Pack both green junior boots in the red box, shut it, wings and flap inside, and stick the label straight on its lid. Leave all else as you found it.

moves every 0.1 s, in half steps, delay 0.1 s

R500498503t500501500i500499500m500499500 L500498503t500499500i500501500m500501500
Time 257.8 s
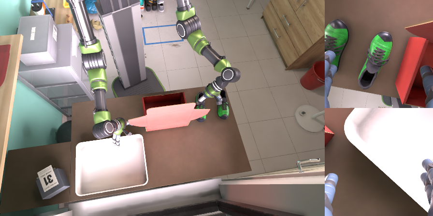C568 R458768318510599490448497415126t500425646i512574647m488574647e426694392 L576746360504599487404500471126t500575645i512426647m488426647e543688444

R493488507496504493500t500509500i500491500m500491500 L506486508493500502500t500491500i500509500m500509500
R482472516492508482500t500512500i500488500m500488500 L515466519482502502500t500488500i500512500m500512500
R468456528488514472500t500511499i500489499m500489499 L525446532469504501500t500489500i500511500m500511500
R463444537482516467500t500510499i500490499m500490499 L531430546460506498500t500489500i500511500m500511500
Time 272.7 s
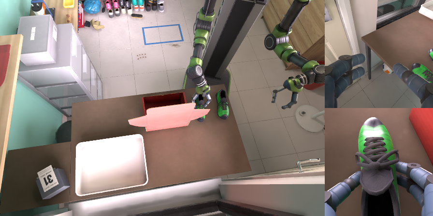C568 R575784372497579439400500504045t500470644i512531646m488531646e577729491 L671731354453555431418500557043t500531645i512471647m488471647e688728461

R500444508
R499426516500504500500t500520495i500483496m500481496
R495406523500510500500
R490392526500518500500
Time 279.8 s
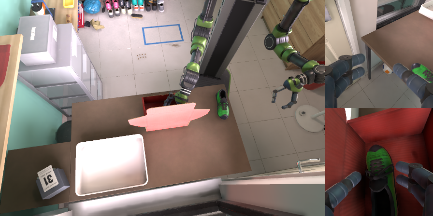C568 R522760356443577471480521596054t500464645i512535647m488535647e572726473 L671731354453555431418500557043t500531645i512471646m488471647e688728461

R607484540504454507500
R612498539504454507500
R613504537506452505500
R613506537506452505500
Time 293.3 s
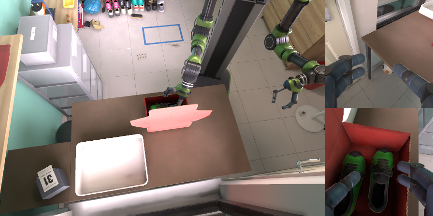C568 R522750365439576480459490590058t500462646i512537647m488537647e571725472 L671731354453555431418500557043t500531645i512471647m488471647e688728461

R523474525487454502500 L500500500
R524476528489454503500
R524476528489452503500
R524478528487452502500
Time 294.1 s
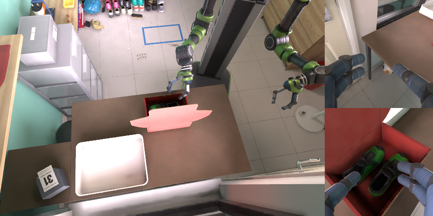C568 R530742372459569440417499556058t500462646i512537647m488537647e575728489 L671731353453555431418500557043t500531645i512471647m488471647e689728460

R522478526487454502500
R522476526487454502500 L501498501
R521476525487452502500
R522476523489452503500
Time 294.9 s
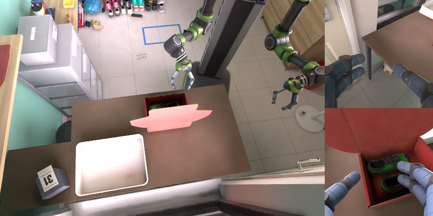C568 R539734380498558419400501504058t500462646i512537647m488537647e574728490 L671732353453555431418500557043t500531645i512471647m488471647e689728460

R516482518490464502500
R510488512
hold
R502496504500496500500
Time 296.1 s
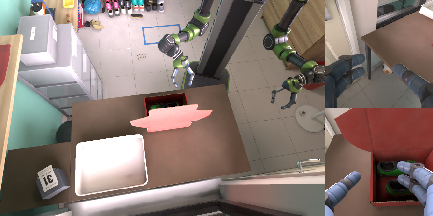C568 R539731382514554417402500483058t500462646i512537647m488537647e567728488 L669732354453555430417500556043t500531645i512471647m488471647e686728462

L494498503500502500500 B498464513
B497458516
B497452518
B497447520
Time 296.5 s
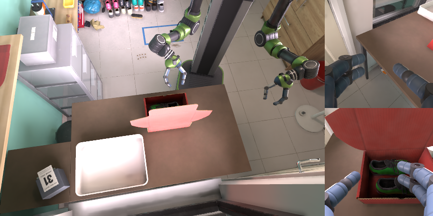C568 R528732383518554418402500478058t500462646i512537647m488537647e554728489 L659732361456555429415500553043t500531645i512471647m488471647e673728467

B497443521
B496439523
B496435524
B496432525
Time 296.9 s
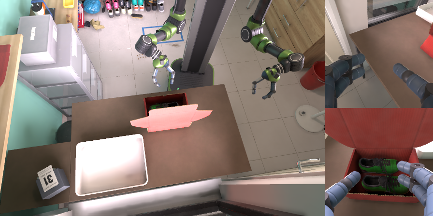C568 R512732383523554419404500472058t500462646i512537647m488537647e531728491 L644732369460555426412500547043t500531645i512471647m488471647e652728476

B496431526
B496429527
L499498501 B496429527
B496429526
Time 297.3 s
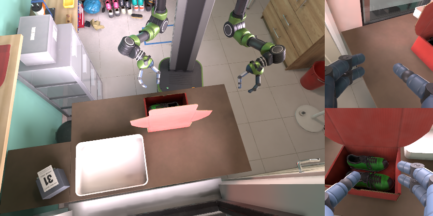C568 R492732382530554421406500465058t500462646i512537647m488537647e504728490 L625732378466555423408500540043t500531645i512471647m488471647e625728485

B496430526
B496431526
B496433525
B496437523
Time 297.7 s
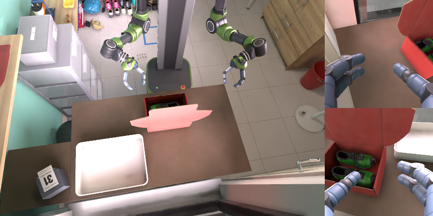C568 R473732379536554424410500457058t500462646i512537647m488537647e476728488 L606732386473555421405500533043t500531645i512471647m488471647e597728493

B496441522
B497445521
B497449519
B497455517
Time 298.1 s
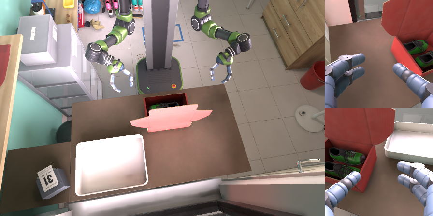C568 R457732375541554427413500452058t500462646i512537647m488537647e452728484 L589731391478555419404500526043t500531645i512471647m488471647e573728497

B497461515
B498467512
B498473509
B499481507
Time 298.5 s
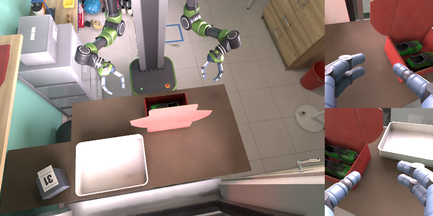C568 R447732372544554428415500448058t500462646i512537647m488537647e436728481 L578731393481555418403500522043t500531645i512471647m488471647e557728499

B499488505
hold
hold
hold
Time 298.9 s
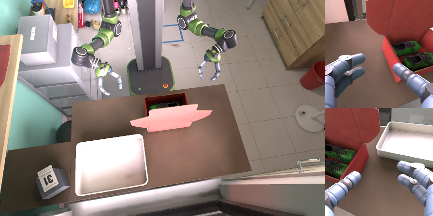C568 R444732371545554429415500447058t500462646i512537647m488537647e431728480 L575732394482555418402500521043t500531645i512471647m488471647e551728500

hold
hold
hold
R506502476500494500500t500505500i500495500m500495500 L505500474501506499500
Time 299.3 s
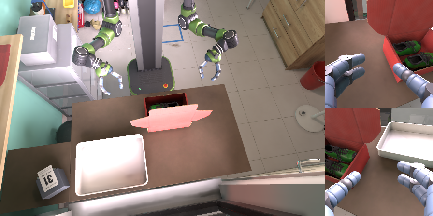C568 R445732371544554429415500447058t500462646i512537647m488537647e431728480 L576732394482555418402500521043t500531645i512471647m488471647e551728500

R517502447501488501500 L514502444501512499500
R530506410503480503500t500505500i500495500m500495500 L524506407504522498500
R537508387504476504500i500498500m500498500 L527508383504526498500
R541510374504472504500t500509498i500493499m500493499 L531508370506530497500
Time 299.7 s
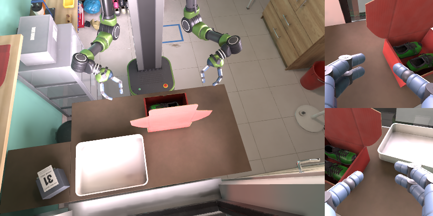C568 R448732362549555433419500441048t500467646i512532647m488532647e429726471 L578732384476556421404500529043t500531645i512471647m488471647e557726492

R542508373506472505500t500503499i500497499m500497499 L530506366506530497500
R543506378504472504500t500499500i500499500m500499500 L527504372506530497500
R546504390504474504500 L520504379506528497500
R548502414503478503500t500498501 L502502401504522498500
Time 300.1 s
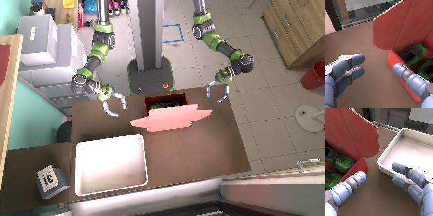C568 R456735339558559444431500428042t500470645i512529646m488529646e426717446 L583734361463559428411500546043t500531645i512471647m488471647e571715468

R550498440503484503500i500501500 L485500423503518497500
R551498460502488504500 L467498444503512497500
R554496474500490503500 L458496458503510497500
R553498481500492503500 L454498465501508499500
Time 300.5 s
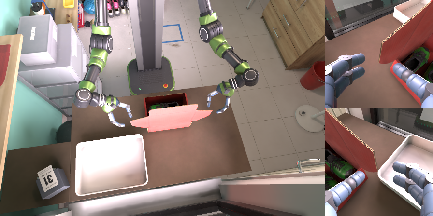C568 R465735328563561451438500421044t500469646i512530646m488530646e428706429 L580735347456561434417500555043t500531645i512471647m488471647e577701451

R549498486501494501500 L458498469501506499500
R534498490501496501500 L471498478
L486498492501502499500
L494498500
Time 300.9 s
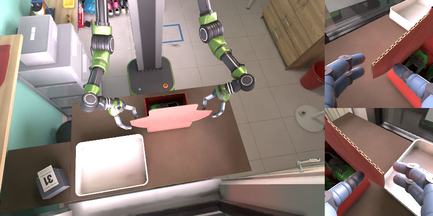C568 R472735326564562454441500419044t500469646i512530646m488530646e431702424 L574735342454562436419500558043t500531645i512471647m488471647e575697446

hold
hold
hold
hold
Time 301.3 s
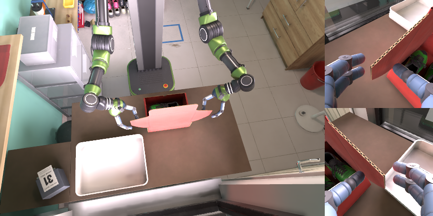C568 R472735326564562454441500419044t500469646i512530646m488530646e431702424 L574735342454562436419500559043t500531645i512471647m488471647e575697445

Rt500504500i500496500m500496500 Lt500496500i500504500m500504500
Rt500505500i500495500m500495500 Li500505500m500505500
Rt500505500 Lt500496500i500505500m500505500
Rt500505500i500495500m500495500 Lt500496500i500505500m500505500
Rt500505500i500495500m500495500 Lt500496500i500505500m500505500
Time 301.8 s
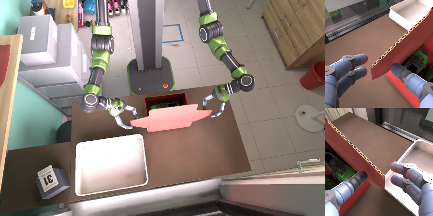C568 R472735326564562454441500419034t500474646i512525646m488525646e431702424 L574735342454562436419500559034t500527645i512475646m488475646e575696445

Rt500505500 Lt500496500i500505500m500505500
Rt500505500i500496500m500496500 Lt500496500i500505500m500505500
Rt500505500i500496500m500496500 Lt500496500i500505500m500505500
Rt500505500i500496500m500496500 Lt500496500i500505500m500505500
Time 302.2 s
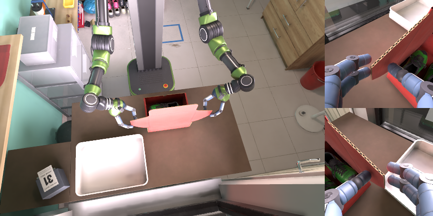C568 R472735326564562454441500419023t500480646i512520646m488520646e431702424 L574735342454562436419500558024t500522645i512481646m488481647e575696445

Rt500505500i500496500m500496500 Lt500496500i500505500m500505500
Rt500505500i500496500m500496500 Lt500496500i500505500m500505500
Rt500505500i500496500m500496500 Lt500496500i500505500m500505500
Rt500500499i500495500m500501500 Lt500496501i500505500m500501500
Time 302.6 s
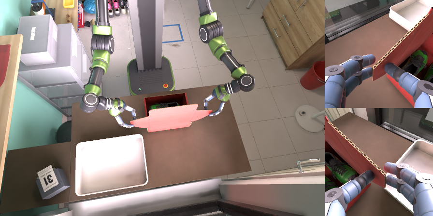C568 R472735326564562454441500419014t500485646i512516646m488516647e431702424 L574735342454562436419500558014t500517645i512487647m488486647e575696445

Rt500499499i500495500 Lt500501500i500505500
Ri500495500m500500499 Li500505500
Ri500495500 Li500505500
Ri500495500 Lt500495499i500502499m500504499
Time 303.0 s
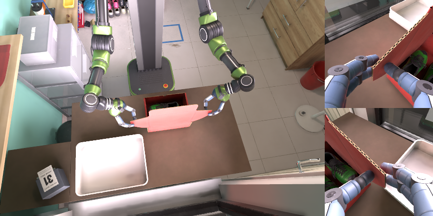C568 R472735326564562454441500419012t500484645i512510647m488517646e431702424 L574735342454562436419500559011t500517645i512493647m488485647e575696445

Ri500495500 Lt500489497i500505497m500508497
Rt500503499i500498499m500498500 Lm500508497
Rt500509497i500495497m500493498 Lt500492497m500509496
Rt500514494i500491495m500488496 Lt500491496i500504498m500511496
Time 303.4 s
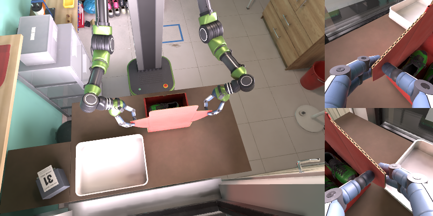C568 R472735326564562454441500419008t500486645i512505646m488516646e431702424 L573735342454562436419500559005t500513645i512496645m488486647e575696445

Rt500513494i500491496m500488496 Lt500490496i500505498m500512496
Rt500512495i500491496 Lt500489495i500506497m500512495
Lt500488495i500507497m500512495
R499498501
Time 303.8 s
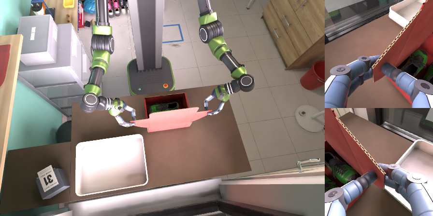C568 R472735326564562454442500419002t500489643i512503645m488513646e431702424 L574735342454562436419500559002t500512644i512497645m488489646e575696445

Lt500487494
Li500507496m500512495
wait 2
R499498507500504500500 L499496507500496500500
R498498511501508501500 L498496511501494499500
R499498521502512504500 L495498520503488497500
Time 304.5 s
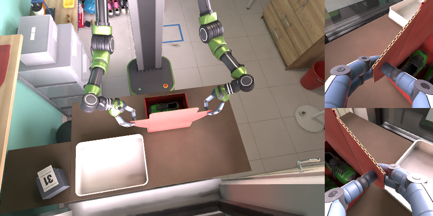C568 R472735326564562454441500419002t500489644i512503645m488513646e431702424 L573735342454562436419500559002t500512644i512497644m488489646e575697445

R500498530503518506500 L491496527504482496500
R503498538503524506500 L486496536506476497500
R506498544506528505500 L480496542507472496500
R512496549507530507500 L473496543508468497500
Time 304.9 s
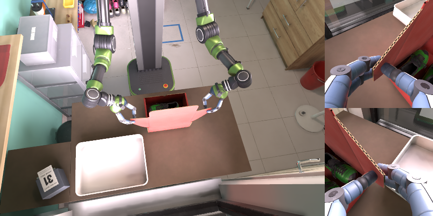C568 R472735329558564449434500425002t500490643i512503645m488513646e432708431 L573735345461564434414500551001t500511644i512497644m488489646e572704452

R516496550507532507500i500491496m500489496 L467496544508468497500t500489496i500507497m500513495
R523496549507534507500 L463496539510466498500
R527498547509534505500 L459496535510466498500
R533498544509534505500i500489495 L454498531510466498500i500509496
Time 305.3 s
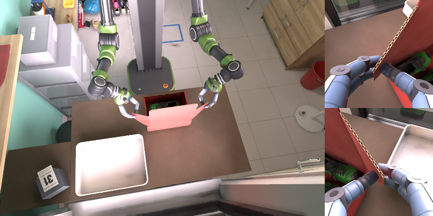C568 R474735337545569443421500438000t500491643i512504645m488512646e435716443 L569735352475569432406500534000t500510643i512497644m488489646e564714462

R535498541509532505500 L451498526510468498500
R539498537510532504500 L450498521510468498500
R544498533510532504500 L448498517510468498500i500510495m500509496
R546500527510532504500t500510496i500488494m500495498 L448498512510468498500
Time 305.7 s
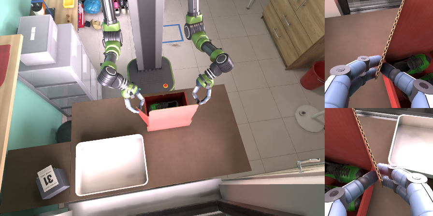C568 R479735344531573439411500455000t500491643i512504645m488509645e438720452 L562734357490573433401500515000t500510644i512496644m488492645e557719470

R546500524509530503500 L449498507510470498500
R545502520506528503500 L451500506508472500500t500489495i500512495m500506497
R542504520504526501500 L455504504504474501500
R535512521496522499500 L459510511496478499500
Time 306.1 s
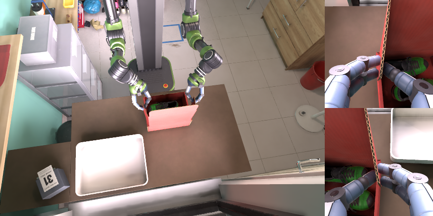C568 R486734348518577438404500472000t500491643i512505645m488508644e442722457 L554734359502577436400500497000t500510644i512496645m488494645e552722474

R526518527486516498500i500485493m500498499 L467518518486484498500i500513494m500503499
R517528535474510495500 L473528529476490497500
R510536542466504495500 L477536536466496495500
R504546545459502494500 L482544543460498493500
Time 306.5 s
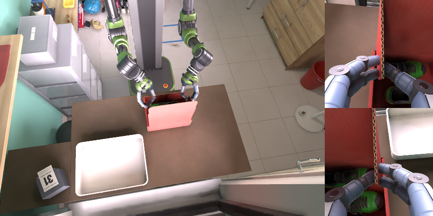C568 R490736352512572432401501484000t500491644i512506645m488507644e443725465 L548736361510572432401500485000t500510644i512495645m488495644e548725482

R499552545456500494500i500486494m500496498 L485550546456500492500
R497556544454498493500 L489556544456502492500
R494560541454498493500 L490560540453502492500m500501500
R494562536454498493500 L494564536456502492500
